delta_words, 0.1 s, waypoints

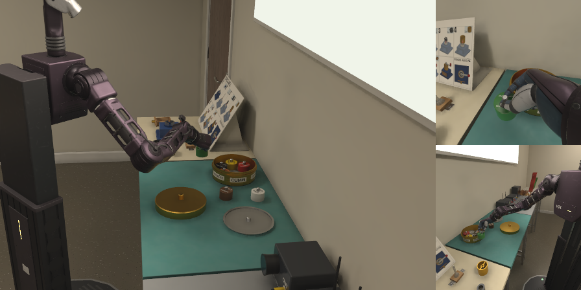R -33 761 1760, -11 72 68, 99 0 16, 2, tips 13 30 105, 13 51 105, 6 37 57, -8 34 51, -18 33 47. Base. Camera 883, 2 40 92, 100 -5 0

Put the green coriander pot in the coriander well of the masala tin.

R right 4 up 3 near 1 ccw 1 close 2t501504499i501495499m500500500r500500500l500500500 B500500500
